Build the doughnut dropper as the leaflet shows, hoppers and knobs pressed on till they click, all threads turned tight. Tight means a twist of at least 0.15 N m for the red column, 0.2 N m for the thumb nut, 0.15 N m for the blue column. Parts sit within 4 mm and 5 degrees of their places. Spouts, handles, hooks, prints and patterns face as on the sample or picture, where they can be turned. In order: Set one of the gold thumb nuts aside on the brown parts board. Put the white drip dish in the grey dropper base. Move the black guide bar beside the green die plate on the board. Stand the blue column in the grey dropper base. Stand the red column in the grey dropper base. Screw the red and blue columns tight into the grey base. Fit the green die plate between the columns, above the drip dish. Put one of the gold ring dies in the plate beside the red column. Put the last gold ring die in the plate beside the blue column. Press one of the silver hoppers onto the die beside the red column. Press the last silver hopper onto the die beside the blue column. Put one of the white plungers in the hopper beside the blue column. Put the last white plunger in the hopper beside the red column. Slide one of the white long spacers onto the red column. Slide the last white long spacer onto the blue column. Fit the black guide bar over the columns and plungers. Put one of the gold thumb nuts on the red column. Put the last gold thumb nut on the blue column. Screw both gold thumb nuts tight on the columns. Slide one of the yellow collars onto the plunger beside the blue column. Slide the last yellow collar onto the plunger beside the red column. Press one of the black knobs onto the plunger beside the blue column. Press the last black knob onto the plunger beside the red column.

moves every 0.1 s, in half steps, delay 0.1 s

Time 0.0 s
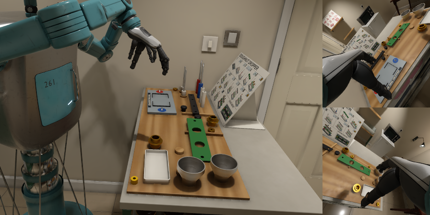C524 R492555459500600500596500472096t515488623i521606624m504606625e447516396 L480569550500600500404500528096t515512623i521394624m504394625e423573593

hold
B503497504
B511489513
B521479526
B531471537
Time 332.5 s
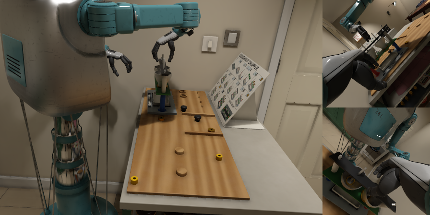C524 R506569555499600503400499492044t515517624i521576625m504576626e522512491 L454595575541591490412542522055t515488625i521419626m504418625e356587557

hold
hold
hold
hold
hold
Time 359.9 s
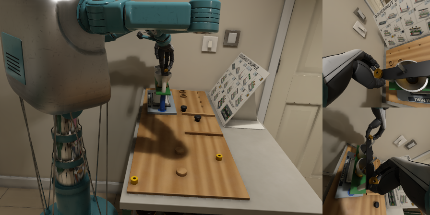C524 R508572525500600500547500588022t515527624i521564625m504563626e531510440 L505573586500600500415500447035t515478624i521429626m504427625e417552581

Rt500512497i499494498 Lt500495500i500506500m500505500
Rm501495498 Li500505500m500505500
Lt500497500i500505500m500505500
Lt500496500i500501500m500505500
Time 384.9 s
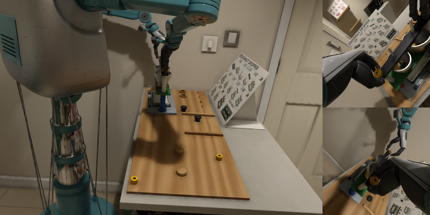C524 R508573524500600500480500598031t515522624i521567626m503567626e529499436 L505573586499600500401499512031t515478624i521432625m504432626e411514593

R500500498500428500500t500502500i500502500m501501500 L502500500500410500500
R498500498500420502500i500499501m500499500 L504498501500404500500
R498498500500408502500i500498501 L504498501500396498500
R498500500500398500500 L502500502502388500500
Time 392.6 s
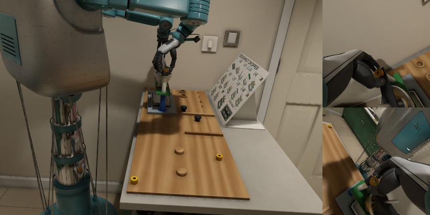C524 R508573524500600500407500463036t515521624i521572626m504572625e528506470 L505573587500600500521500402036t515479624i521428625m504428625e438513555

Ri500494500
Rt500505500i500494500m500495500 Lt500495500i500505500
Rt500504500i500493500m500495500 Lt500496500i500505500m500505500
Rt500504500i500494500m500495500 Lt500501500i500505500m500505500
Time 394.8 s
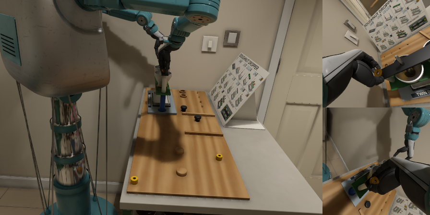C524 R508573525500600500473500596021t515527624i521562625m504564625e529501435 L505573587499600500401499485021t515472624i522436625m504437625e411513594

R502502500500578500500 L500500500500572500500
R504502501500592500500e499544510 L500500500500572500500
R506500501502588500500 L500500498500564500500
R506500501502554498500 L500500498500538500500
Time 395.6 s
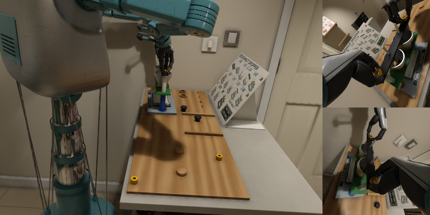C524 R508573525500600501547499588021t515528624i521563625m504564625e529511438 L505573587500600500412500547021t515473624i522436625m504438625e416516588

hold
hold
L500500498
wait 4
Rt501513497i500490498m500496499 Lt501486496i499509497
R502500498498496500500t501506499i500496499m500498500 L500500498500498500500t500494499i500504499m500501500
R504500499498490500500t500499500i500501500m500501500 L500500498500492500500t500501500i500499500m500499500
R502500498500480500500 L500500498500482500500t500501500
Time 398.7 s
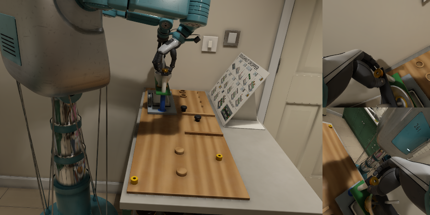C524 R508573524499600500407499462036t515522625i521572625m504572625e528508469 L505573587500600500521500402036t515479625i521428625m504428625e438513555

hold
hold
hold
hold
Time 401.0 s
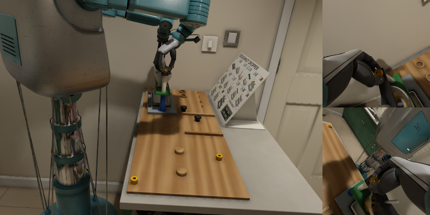C524 R508573524500600500407500464022t515527624i521564625m504564625e528508469 L505573587500600501519501402022t515473624i522436625m504436625e439513554

R498500500500570500500e512496439 L502498500498550498500e456506601
R498500500500586500500 L500498500498568498500
R500500500500598500500 L500500498500588500500
R500500500500604500500t501512497i499494498e503490407 L500500498500600500500e433494590
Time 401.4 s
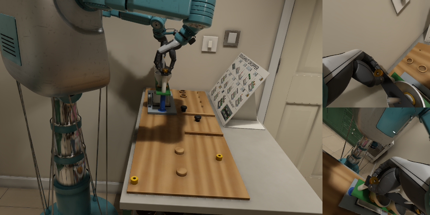C524 R508573524500600500402500518022t515526624i521563625m504563625e530507458 L506573587500600500477500403022t515473624i521436626m504437625e430514573

R500500500500606500500t501514496i499493498m501494498 L500500498498602500500
R502500500502600500500t501515496i499492498 L500500498498598500500
R502502500502588500500m501493498 L500500498500594500500
R502500500500578500500e495480465 L500500498500590500500t501486497i499510497e463490533
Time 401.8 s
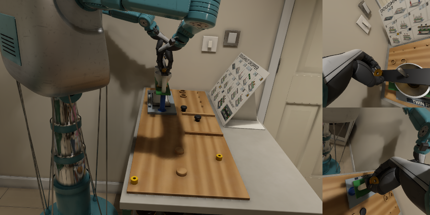C524 R508573524500600500440500580021t515527624i521563625m504564625e530505440 L505573587500600500418500443022t516473624i521436626m504437625e416514589

R502500500500572500500 L500500500498586500500t501489497i499508497m500503499
R500502500500570500500 L500498500498580500500t501487497i499510497m500504499
R500502500500572500500 L500498500500576498500t501485496i499511497
R502502500500580500500e496534497 L500500500502572500500t501484495
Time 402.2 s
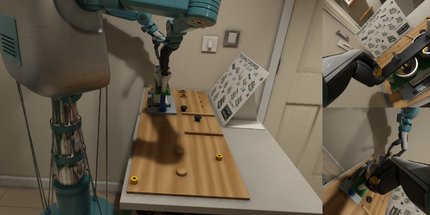C524 R508573525500600500489500599021t515527624i521563625m505564626e529503434 L505573586500600499400500501022t516473625i521436625m504437625e410513594

R502500500500594500500 L500500500502572500500
R504500501502584500500 L500498500500560500500t500484495i500512496
R502500500502546500500 L500500498500534500500
Rt501512497i500493498m500493497
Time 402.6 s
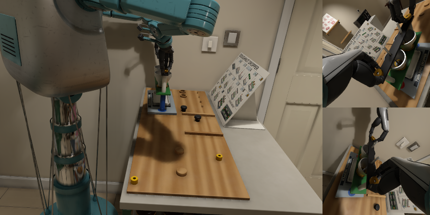C524 R508573525500600501545499589021t515527624i521563625m505564626e528510437 L505573586500600499411501545022t517473624i521436626m504437625e415516589

Rt501510497i500495498m500494497 L500498498500502500500t498486497i499510497
Lt498488497i499508498m501502499
Rt501510498
Rm500494498
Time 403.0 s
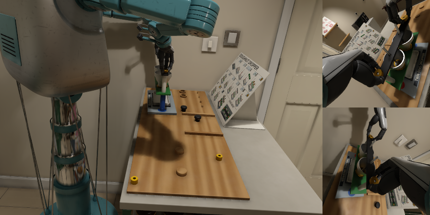C524 R508573525500600501547499588022t515527624i521563625m504563625e528511438 L505573586501600499412501547022t516474625i521436626m504437625e416517589

Rt501508498i499496499m500495498 Lt499490498i500507498m500502499
Rt500503499i500499499m500498499 Lt500496499i500503499m500501499
R500498498500498500500t500499500i500501500m500501500 L500500500500498500500t500501500i500499500m499500500
R500498498500492500500t500499500i500501500 L500500500500492500500t500501500m500499500
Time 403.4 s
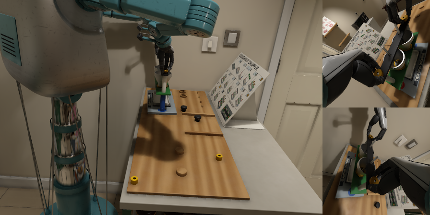C524 R508573525500600501546500589024t515526624i521564625m504564625e528511438 L505573586500600500411501546024t516475625i521435626m504437625e415517589

R500500500500482500500t500498500i500502500m500502500 L500500500500484500500t500502500i500498500m500498500
R500502498498456500500t500498500i500502500m500502500 L500500500500464500500t500502500i500497500m500497500
R498502498498428500500t500495500i500505500m500506500e499470478 L500500500500442500500t500504500i500494500m500493500
R498500498500418500500i500505500m500506500 L500500500500434500500t500504500i500494500m500493500
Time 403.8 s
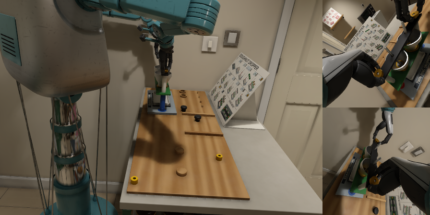C524 R508574525500600499524501597028t515524624i521566625m504566625e528509435 L505573586500600500404500528028t515477625i521433626m504434625e413516591

R500498500502424500500t500498500i500504500m500505500 L500500500500432500500t500502500e488492511
R502500500500430500500i500503500 L502500500498426500500e500510498
R502500500500430500500 L502500500498416500500t500499500e514520486
R500500500500428500500 L502500502500408500500
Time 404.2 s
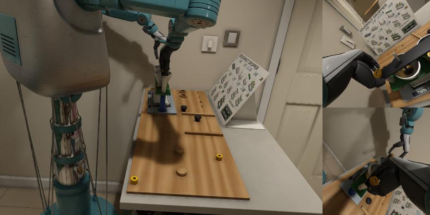C524 R508573525500600500470500595036t515521624i521571625m504572625e529503434 L505573586500600500403500476037t515480625i521428626m504428625e410514594

R498500498500420500500e504526533 L502500502500402500500
R498500498500410500500 L504498501500400500500
R498500498500400502500 L502500502500394500500e568498433
R500498500500394500500 L500502502500390500500
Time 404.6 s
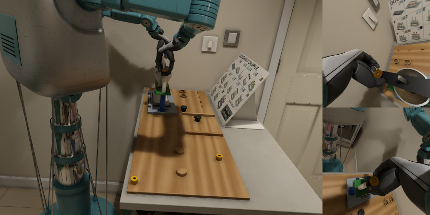C524 R508573524500600500415500552036t515521624i521572625m504572625e530507446 L506573587501600499452500413036t515479625i521428626m504428625e422517582

R500498500500406500500 L498500502502408502500
R500500500500428500500 L498500500500432502500
R500500498500442500500 L498500500500446502500
R500500498500446498500 L496502499500452502500
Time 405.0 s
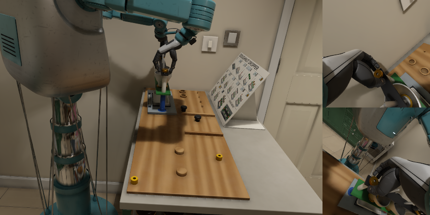C524 R508573524499600501400499497036t515521624i521572625m504572625e529510460 L506573587500600499506499400036t515479625i521428626m504428625e434516565

R500500500500460498500e495494536 L498500498502466500500e530478427
hold
L500498502
hold
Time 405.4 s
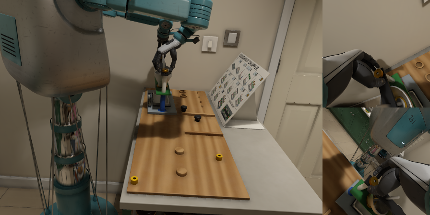C524 R508573524500600501402500479036t515521624i521572625m504572625e529509465 L506573587501600500521500402036t515479625i521428626m504428625e438513555

hold
hold
Rt500504500i500497500m500496500 Lt500495500i500505500m500503501
Rt500505500i500496500m500495500 Lt500494500i500506500m500505501
Rt500505500m500495500 Lt500494500i500506500m500505500
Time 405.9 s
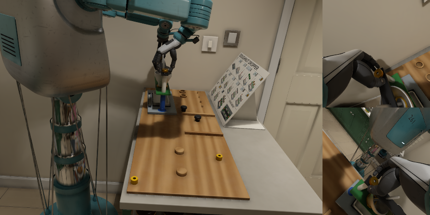C524 R508573524500600501402500479033t515523624i521571625m504570625e529509465 L505573587500600500521500402032t516477625i521430626m504429626e438513556

Rt500504500i500496500m500495500 Lt500495500i500507500m500506500
Rt500499500i500496500m500495500 Lt499500500i500506500m500506500
Rm500495500 Li500502500m500506500
Ri500496501m500499500 Lt500494499i500504499m500501499
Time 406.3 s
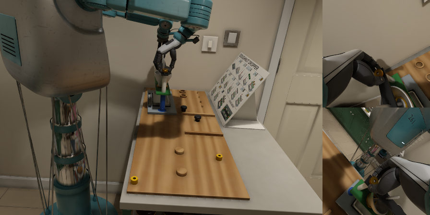C524 R508573524500600501402500479026t515524624i521566625m504564626e529509465 L505573587500600500521500402024t515475625i521435626m504436626e438513556

Ri500496500 Lt501487496i500507497m500501498
Ri500495500 Lt501483496i499510497m501502498
Rt500505499i499498499m500497499 Lt501487496i499509497
Rt501510498i499495498m500495498 Lt501488497m501504499
Rt500508499i499496499m500496499
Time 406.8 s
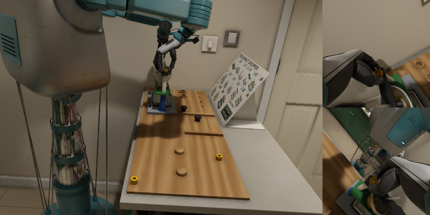C524 R508573524500600501402500479023t515525624i521564625m504564625e529509465 L505573587500600500520500402022t515472624i521436626m504435625e438513555

R502500500500506500500t500508499i500495499m500496499 L502500500500506500500t501487497
R502500500498528500500t500509498i500494498 L502500500500524500500m500505498
R500502500498546500500t501510498i500493498m500495498 L500500500500540500500i500510497
R500502500500554500500t501511497i499492497m500494497 L500500502498548500500t501485496
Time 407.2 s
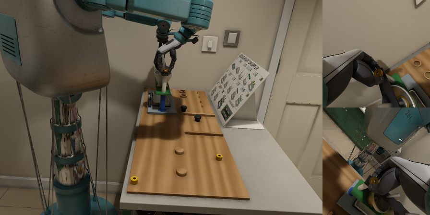C524 R508573524500600500400500492022t514526624i521563625m504564626e529509463 L506573587500600500509500400022t516472624i521436626m504435625e436514561

R502500500500560500500t502513496i499491497m501493497 L500500500498554502500t501484496i499511497m500505498e460496571
R502500500500582500500t502514496e504488430 L500500500500576502500t501483495
R502502500500602500500 L500500500500600500500
R502500500500604500500m500493498 L500500500498606500500t500484495
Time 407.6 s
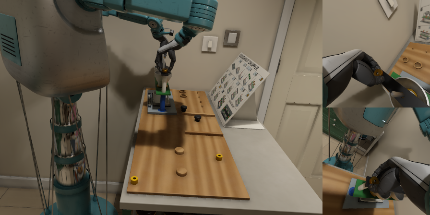C524 R508573524500600499415501553022t515527624i521563625m504564625e530508446 L506573587500600500451500413021t517472624i521436626m504436625e423514582

R502502500500596498500i499490497 L500500500498602500500e435492564
R502500500502584498500 L500500500498598500500
R502500500502574500500 L500500500498594500500e463490533
R502502500500568500500e492516471 L500500500498588500500
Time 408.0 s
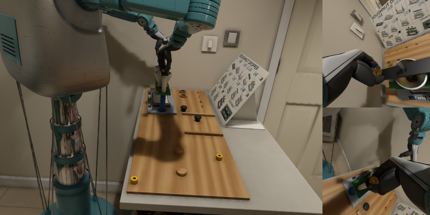C524 R508573525500600500463500593021t516527624i521563625m504564626e529505435 L505573586499600500405499468021t517471624i521436626m504435625e412512593

R502502498500570500500e489534476 L502500500500580498500
R502500498500574500500t500511497i500491497 L502500500500574498500t498485495i500512496
R502502498500582500500t500513497i500490497e492544503 L500498500498574500500
R504500501500590498500 L502500502500574500500
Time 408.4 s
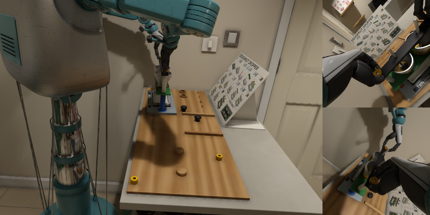C524 R508573525500600499509501600022t516527624i521563625m504564626e527510432 L505573586499600500401499517021t517471624i521436626m504435625e411513593

R504498499500572498500 L502498500500554498500
R502500498500534498500 L500498500500526498500
R502500498500508500500
hold
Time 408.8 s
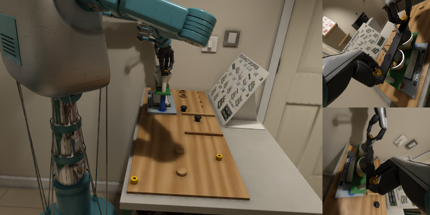C524 R508573525500600500547500588021t515527624i522563625m504563626e527517436 L505573586500600499412501547021t516472624i521437625m504436625e415516589

Ri499491497 Lt499485496i499510497
Rt500506499i499496499m500497499 Lt499493499i500505499m500502500
Rt500499500i500501500m500501500 Lt500501500i500499500m500499500
R500500498498494500500 L502498500500494500500
R500500498498486500500t500498500i500501500m500502500 L502500500500486502500t500501500i500498500m500498500
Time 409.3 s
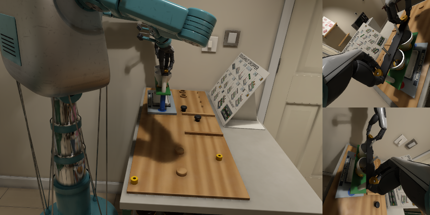C524 R508573525500600500546500589025t516525624i522565625m504565626e527517436 L505573586500600500411500546024t516474625i522435626m504435625e415516589

R500502498500462500500t500498500i500502500m500502500 L502500500500468500500t500501500i500498500m500498500
R498502498498432502500t500497500i500503500m500503500 L500500500500446500500t500502500i500497500m500496500
R498502498498416502500t500495500i500507500m500507500 L500500500500434500500t499505500i500493500m500495500
R500500498500416502500t499497500i500507500 L500502500500428500500i500494500e488486513
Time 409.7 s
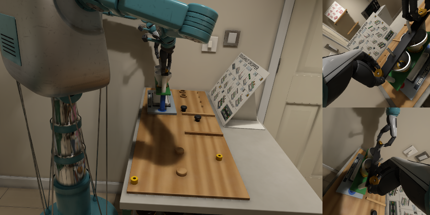C524 R508574524500600498513501599029t516523624i522567626m504567626e527514433 L505573586500600500402500519029t516476625i522433626m504432625e412515592

R502500498502420500500t499499500i499505500 L500502500500422500500t499502500m500497500e498502502
R500500500502422500500 L502500500500412500500e512516487
R498500500500416500500i500499500 L504498501500402500500
R498500500500406502500i500499500 L502500502500392500500
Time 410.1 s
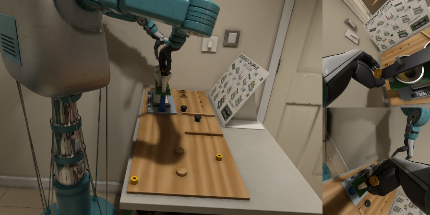C524 R508573524501600499448501585037t515521624i521573626m504572626e528511436 L505573586499600500413499451036t515479625i522428626m504428625e413515591

R500500500500396502500 L502500502500386500500
R500500500500392502500e506510586 L502500502500384500500e574502419
R498498498500398500500 L500500502502392500500
R498498498500418500500 L498500500502416502500
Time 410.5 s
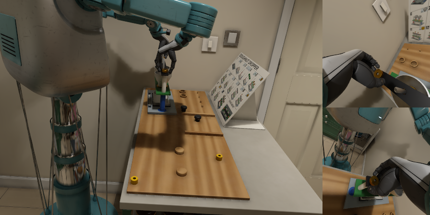C524 R508573524500600500406500535036t515521624i521572626m504572626e529513448 L506573587500600499467499406036t515479625i522428626m504428625e423516581

R500500500500436500500 L496502497500436502500
R500500500500444500500 L498500500500446502500
R500500500500452500500 L496502499502456500500
R502500500498472500500 L498500498502476500500
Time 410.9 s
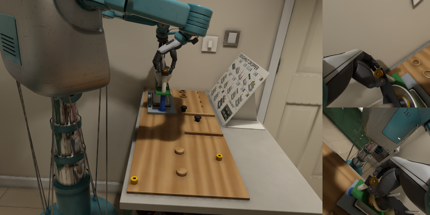C524 R508573524499600500401499487036t515521624i521572625m504572626e528514461 L506573587500600499514499401036t515479625i522428626m504428625e435515562

R500500500
R498500500500500498500 L500498502500500500500
R500500500
hold
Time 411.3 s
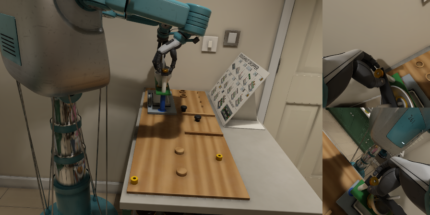C524 R508573524500600500402500479036t515521624i521572625m504572626e528514464 L505573587500600500521500402036t515479625i522428626m504428625e438513555

hold
hold
Rt500504500i500496500m500495500 Lt500494500i499505500m500504500
Rt500505500i500495500m500494500 Lt500493500i499506500m500505500
Ri500494500m500494500 Li500506500
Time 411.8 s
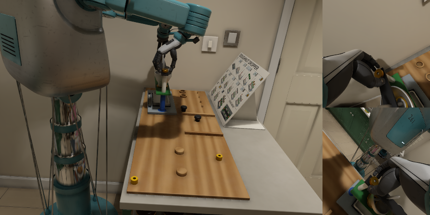C524 R508573524500600500402500479030t515524624i521569626m504569626e528514464 L505573587500600500520500402029t515475625i521431626m504431625e438513555

Rt500504500i500494500m500494499 Lt500499500i500506500m500505500
Rt500504500i500494500m500494500 Li500506500m500505500
Rt500499500i500497500m500499500 Li500506500m500505500
Rt500505499i500497499m501498499 Li500501499m500505500
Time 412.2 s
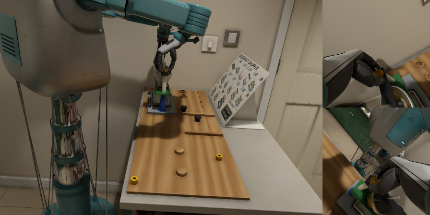C524 R508573524500600500402500479024t515526625i521565626m504565626e528514464 L505573587500600500520500402024t515475625i521436626m504436625e438513555

Rt501511497i500494498m501497498 Lt500496499i500503499m500501500
Rt501513497i500493498m500496498 Lt500489498i500507498m500501499
Rt501510497 Lt501485496i499510497m500502498
R500500500500506500500t501511498i499492498m500494499 L500500498500506500500t501487497e497498520
R498500500500528500500e505494476 L502500498500524500500t501487497m501504499e478502560
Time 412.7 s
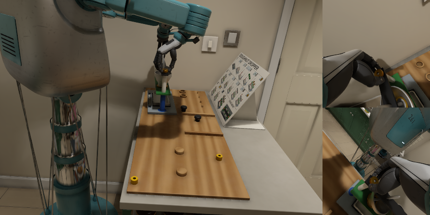C524 R508573524500600500402500481022t515528624i522564626m504565626e528514464 L505573587500600500519500402022t515473624i521437626m504436625e438513557

R498500502500548500500i499493498 L502500500500542500500i500510497
R498500502500558500500t501512497i499493498m500495498 L500500500498550500500
R500502500502566500500t501511497 L500500498498560500500t501486496i500511497m500505498
R500502502502586500500 L502500498500586500500t501485496i499511497e437496590
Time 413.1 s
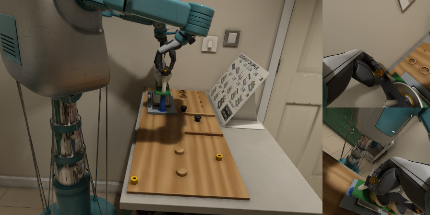C524 R508573524500600500401500515022t515527625i521564625m504564626e529514457 L505573587500600500489500401022t516473625i522437626m504437625e432514570

R500500502500602500500t501512497 L500500498500606500500
R500500502500604500500t500514496i500492497m501495498e497476421 L500500498498610500500t501483496i499511497m500505498
R502502502500598500500t501515496i500491497 L500500498498606500500t501483495i499512496
R502500500500586500500t501516496i499490497m501494498 L500500498498598500500e452492542
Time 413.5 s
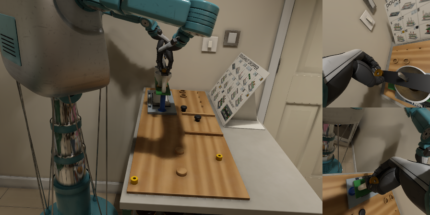C524 R508573524501600500436501577022t515527624i521564625m504564626e529511440 L505573587499600500424500435021t516473625i522437626m504437625e418514587

R500500500502574500500 L500502498498590500500e470484526
R500500500502570500500e489520474 L500500500498584500500
R502500500500572500500 L500500500498578500500
R502502500500578500500e490538497 L500500500498574500500
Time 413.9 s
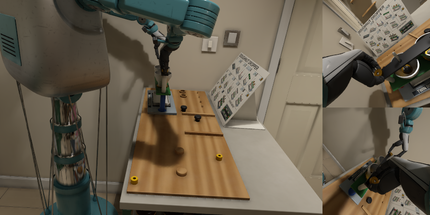C524 R508573525500600500486500599022t515528624i521564625m504565626e527511432 L505573586499600500400499495021t516473624i522437626m504437625e411512594

R502502502500586500500 L500500500500574500500
R504500501500586500500 L500500500500570498500
R504498501502556500500 L500500500500546498500
R502498500502522498500
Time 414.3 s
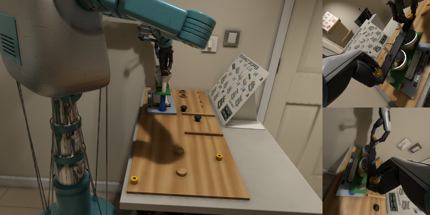C524 R508573525500600500543500590022t515528624i521564625m504565626e526519434 L505573586500600499410500544021t516473624i522437626m504437625e414516590

R502500500t500513496i500492497
Rt500514496i500490497
Rt500512497i500492498m500495498 Lt500488497i499509497m501504498
Rt500504499i499498499m500499499 Lt500496499i500503499m500501499
R502500500498498500500t500499500i499501500m500501500 L500500500500498500500t500501500i500499500m500499500
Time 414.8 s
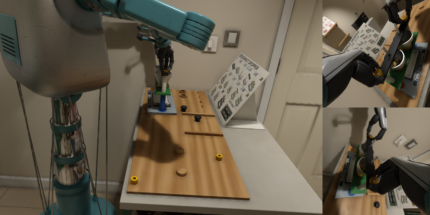C524 R508573525501600500547499588022t516528624i522564625m504564626e526520435 L505573586500600500412500547021t516473624i522437626m504437625e416516589

R502500500500492500500t500499500i499502500m500502500 L500500500500492500500t500501500i500499500m500499500
R500500500500480500500t500499500i500502500m500502500 L500500500500482500500t500502500i500498500m500498500
R500500498500454502500t500498500i500503500m500503500 L502500500500460502500t500502500i500498500m500497500
R500500498498428502500t499495500i500506500m500506500 L502500500500438502500t500505500i500493500m500493500
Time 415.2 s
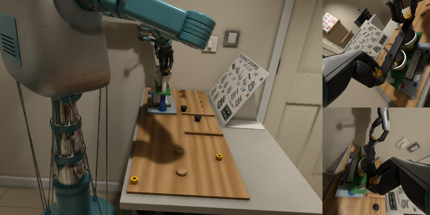C524 R508573525500600500537500593026t516525625i521566625m504567626e526519434 L505573586500600500407500537026t516476625i522435626m504435625e414516590

R498500498500420500500t499494500 L500500500500430500500i499491499
R498500500502422500500t499497500 L500500500500426498500t500502500i499494499e490490511
R500500500500424500500 L500500500500416500500e503514494
R502500500500424500500 L502500500500404500500
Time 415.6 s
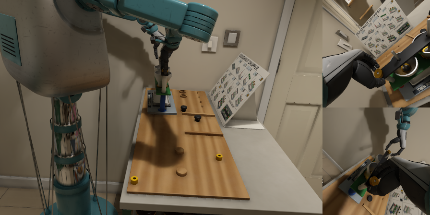C524 R508573525500600500481500598036t515521625i521572625m504572626e526514431 L505573586499600500401499486037t516479624i521427625m504429625e410513594

R500500500500418502500t500501500 L504500501500394500500t499499500i500501500
R498500498500410502500 L504498503500388500500
R498500498500402500500 L502500502500384500500
R498500500500400500500 L500502502502384500500
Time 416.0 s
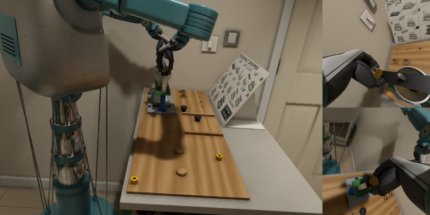C524 R508573524500600500427500568036t515521624i521572625m504572626e528514438 L506573587500600499440499420035t515478624i521428625m504428625e418516587

R500498500500414500500 L500500502502402500500
R500498500500434500500e502500559 L498500500502428502500
R500500498500446500500 L496502497500442502500
R500500498500450500500 L496502497500448502500e545474407
